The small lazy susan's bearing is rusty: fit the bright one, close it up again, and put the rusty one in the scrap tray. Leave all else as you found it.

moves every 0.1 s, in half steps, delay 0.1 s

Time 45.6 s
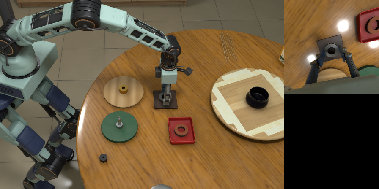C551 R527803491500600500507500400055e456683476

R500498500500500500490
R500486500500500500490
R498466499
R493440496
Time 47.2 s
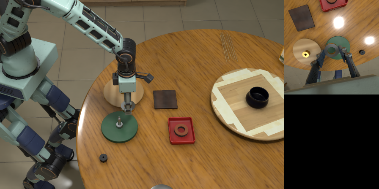C551 R484781458501600500507500400055e417653465

R464528474
R483546487
R495560495
R500554500e530526479
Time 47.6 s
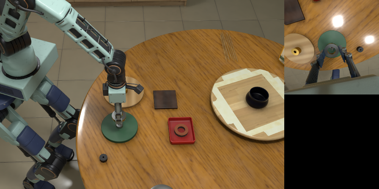C551 R479791454500600500507500400055e420656461

R501538502e523518485
R500520500e512510493
R500510500
hold
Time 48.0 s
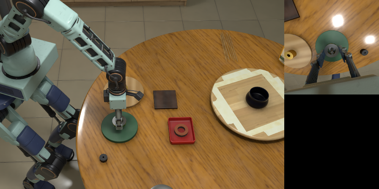C551 R479797454500600500507500400055e423658459

hold
hold
R501506498
R503514497
R502520499
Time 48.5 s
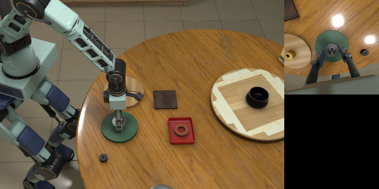C551 R479799454500600500507500400055e424659458

R500520500
R500516500
R500510500
hold
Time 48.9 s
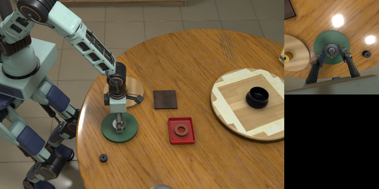C551 R479801454500600500507500400055e426661458

hold
R500508500499500502510
hold
hold
hold
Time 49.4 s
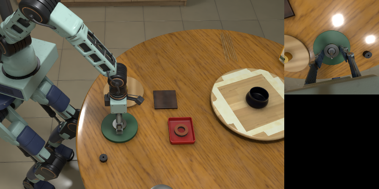C551 R479803454499600500507500400065e427662458

R500490500
R500476500
R500454500
R500432500
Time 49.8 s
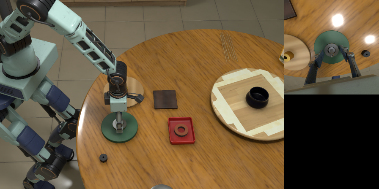C551 R479795454500600500507500400065e424659459

R499428510
R501438527
R502456554
R505472582
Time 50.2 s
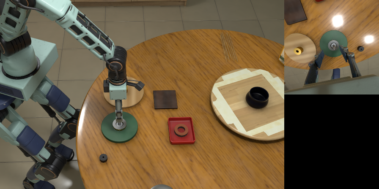C551 R479783462500600500507500400065e417652466

R506484601500500500500
R506494607
R504504609
R506514607e524504527
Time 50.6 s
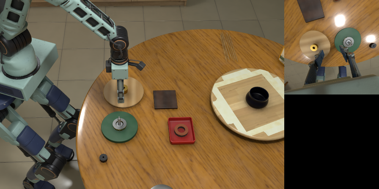C551 R480782482500600499507499400065e418650476

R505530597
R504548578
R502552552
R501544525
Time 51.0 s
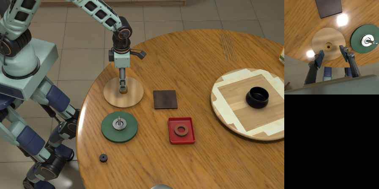C551 R481791500499600499507499400065e428654480

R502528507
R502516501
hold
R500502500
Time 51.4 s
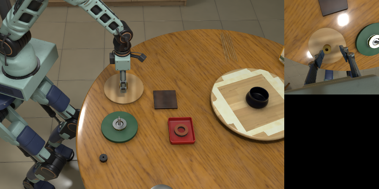C551 R481795501500600500507500400065e431656480

hold
hold
hold
R500500515
R499500533
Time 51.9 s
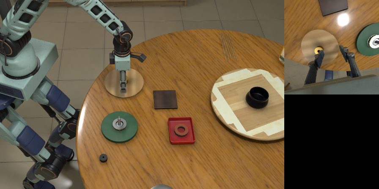C551 R481795502500600500506500400065e431656481

R500502554
R501506565
R502520552
R500534529
